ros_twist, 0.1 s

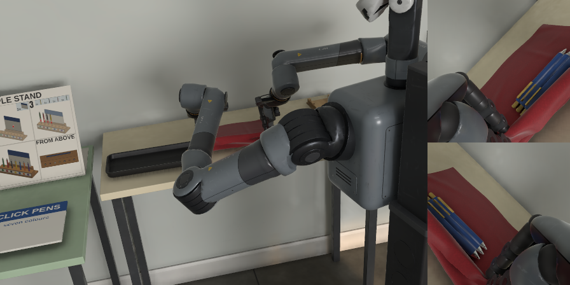R 575 61 852, 1 0 -100, 100 -5 1, 0, tips 17 38 124, 24 50 125, 6 47 125, -14 43 56. L 624 252 852, 1 0 -100, -90 44 -1, 0, tips 16 -37 124, 24 -50 125, 6 -48 125, -14 -43 56. Base. Camera -762 717 1622, 83 -29 -48, -38 -92 -11

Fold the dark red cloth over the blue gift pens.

right_twist: {linear: {x: 0.118, y: -0.039, z: -0.016}, angular: {x: 0.06, y: 0.04, z: 0.00}}
right_gripper: {position: 0.000}
right_thumb: {thumb_x: 0.000, thumb_y: 0.000, thumb_z: 0.000}
right_index: {index_x: 0.000, index_y: 0.000, index_z: 0.000}
right_middle: {middle_x: 0.000, middle_y: 0.000, middle_z: 0.000}
right_ring: {ring_x: 0.000, ring_y: 0.000, ring_z: 0.000}
left_twist: {linear: {x: 0.122, y: -0.032, z: -0.012}, angular: {x: 0.00, y: 0.00, z: 0.00}}
left_gripper: {position: 0.000}
left_thumb: {thumb_x: 0.000, thumb_y: 0.000, thumb_z: 0.000}
left_index: {index_x: 0.000, index_y: 0.000, index_z: 0.000}
left_middle: {middle_x: 0.000, middle_y: 0.000, middle_z: 0.000}
left_ring: {ring_x: 0.000, ring_y: 0.000, ring_z: 0.000}
cmd_vel: {linear: {x: 0.000, y: 0.000}, angular: {z: 0.00}}
